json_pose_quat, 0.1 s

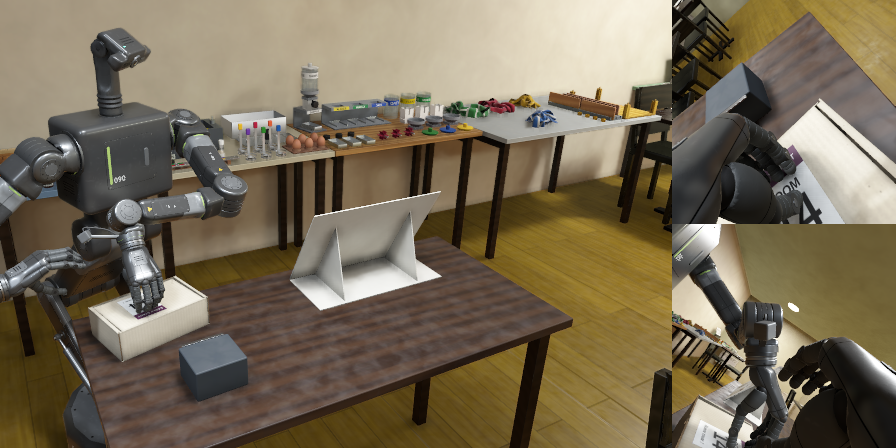R 310 -336 205, 12 81 -57, 8 57 82, 58, tips 15 10 124, 21 83 125, 4 84 125, -12 84 122, -27 86 109. L 370 -206 95, -3 0 -100, -96 28 3, 16, tips 15 -31 124, 21 -62 125, 4 -62 125, -12 -63 122, -28 -65 110. Base. Camera 1541 -916 885, -57 72 -40, 78 63 3
{"right": {"position": [0.310, -0.336, 0.205], "rotation": [0.033, 0.063, 0.885, 0.460], "gripper": 0.058, "thumb": [0.015, 0.010, 0.124], "index": [0.021, 0.083, 0.125], "middle": [0.004, 0.084, 0.125], "ring": [-0.012, 0.084, 0.122], "little": [-0.027, 0.086, 0.109]}, "left": {"position": [0.370, -0.206, 0.095], "rotation": [0.013, 0.601, -0.799, -0.009], "gripper": 0.016, "thumb": [0.015, -0.031, 0.124], "index": [0.021, -0.062, 0.125], "middle": [0.004, -0.062, 0.125], "ring": [-0.012, -0.063, 0.122], "little": [-0.028, -0.065, 0.110]}, "base": [0.000, 0.000, 0.000]}

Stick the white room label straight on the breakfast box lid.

{"right": {"position": [0.310, -0.337, 0.205], "rotation": [0.032, 0.063, 0.885, 0.461], "gripper": 0.059, "index": [0.021, 0.084, 0.125]}, "left": {"position": [0.368, -0.206, 0.089], "rotation": [-0.015, 0.601, -0.799, -0.017], "gripper": 0.017, "index": [0.021, -0.063, 0.126], "middle": [0.004, -0.063, 0.125], "ring": [-0.013, -0.063, 0.122]}}
